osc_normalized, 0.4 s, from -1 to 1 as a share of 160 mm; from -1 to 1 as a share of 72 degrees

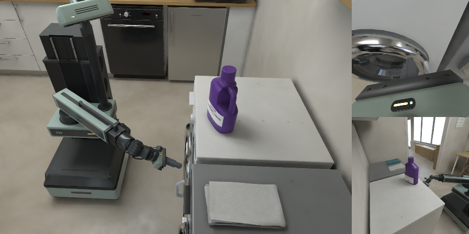R 360 655 582, -6 82 -57, 100 8 0, 0. Camera 1145 663 1656, -73 -3 -68, -4 100 1

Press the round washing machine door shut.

[0.007, 0.063, 0.001, 0.000, 0.000, 0.000, 1.00]
